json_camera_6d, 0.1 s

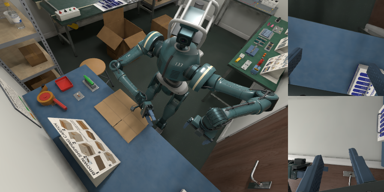R 51 155 838, 36 69 -63, -25 72 65, 44. L 267 201 729, -11 56 82, 71 62 -32, 110. Base. Camera 1019, 11 -56 -82
{"right": {"position": [0.051, 0.155, 0.838], "rotation": [-0.897, 0.075, -0.436, -0.254, 0.720, 0.645], "gripper": 0.044}, "left": {"position": [0.267, 0.201, 0.729], "rotation": [0.690, -0.550, 0.470, 0.715, 0.620, -0.323], "gripper": 0.110}, "base": [0.000, 0.000, 0.000]}

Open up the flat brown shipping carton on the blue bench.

{"right": {"position": [0.024, 0.149, 0.839], "rotation": [-0.980, -0.036, -0.194, -0.159, 0.725, 0.670], "gripper": 0.044}, "left": {"position": [0.267, 0.201, 0.729], "rotation": [0.690, -0.550, 0.471, 0.715, 0.620, -0.323], "gripper": 0.110}, "base": [0.000, 0.000, 0.000]}
